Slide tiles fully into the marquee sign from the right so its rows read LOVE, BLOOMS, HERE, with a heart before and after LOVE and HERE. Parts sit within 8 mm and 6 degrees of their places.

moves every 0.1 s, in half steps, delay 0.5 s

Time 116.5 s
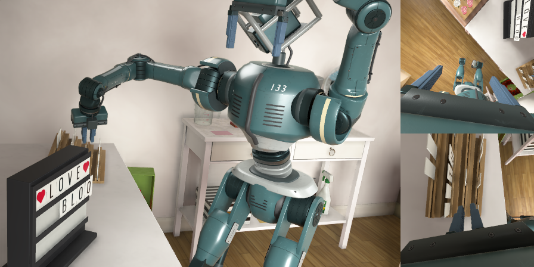C516 R416627622490591541592492539015e450566667 L531526503500600499421500561110e599496524

R497506504
hold
hold
hold
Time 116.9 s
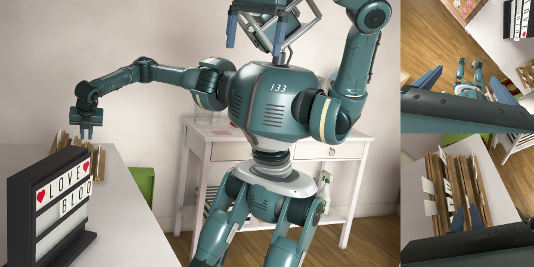C516 R411630638491587549598500519015e455569674 L531526503500600499421500561110e599496524

hold
R500516498
R500532498
R500544500
R500546500
R502540500502500502500
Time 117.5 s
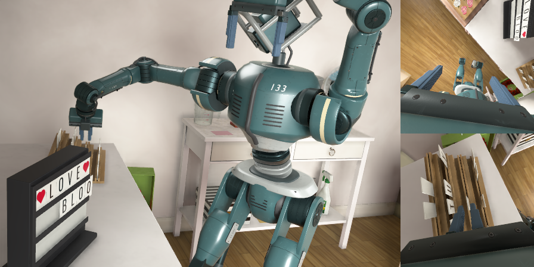C516 R410631639491587549598499520015e455569674 L531526503500600499421500561110e599496524

R500532498
R500520498500500500500
hold
hold
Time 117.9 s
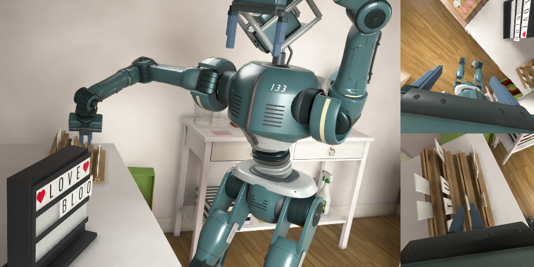C516 R410637639491587549598499520015e454569673 L531526503500600499421500561110e599496524

hold
R500498500500500500485
hold
hold
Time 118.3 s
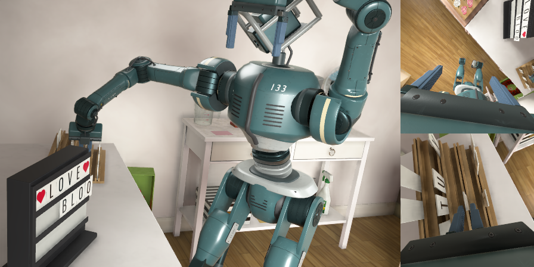C516 R410644638490586549598500519015e452568671 L531526503500600499421500561110e599496524

hold
R500492500
R500478500
R506460489498498500500
R514446470496494497500
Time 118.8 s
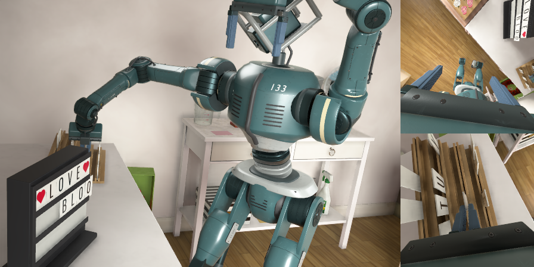C516 R410644638491587549598500519003e452568671 L531526503500600499421500561110e599496524

R524448439491478489500
R537466406483450478500
R543484391475428472500
R540492396471416474500
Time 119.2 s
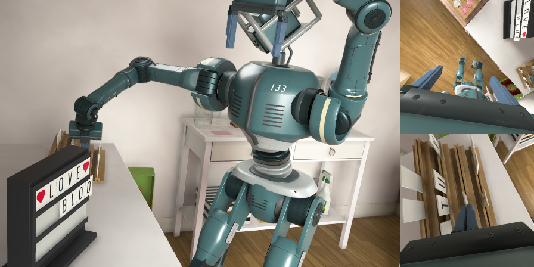C516 R410642638491587549598500520002e453568671 L531526503500600499421500561110e599496524

R537496404469410478500
R537496406468408484500
R537494406471406490500
R535492406472406498500
